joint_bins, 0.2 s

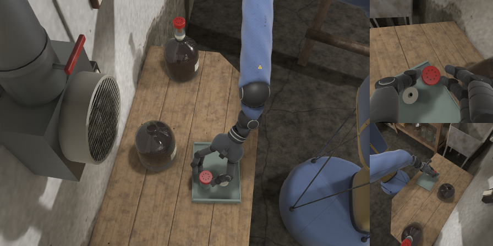R joints 109 5 -119 115 -34 -28 -144, 673 284 909, 42 51 -75, 88 -45 18, 47, tips 0 -34 178, 15 41 178, -15 30 179. Torso joints 640. Base. Camera 613 745 2057, 14 -49 -86, -98 -20 -4

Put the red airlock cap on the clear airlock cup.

128 128 128 128 128 128 128 53 128 128 128 128 128 128 128 129 128 128 128 128 128
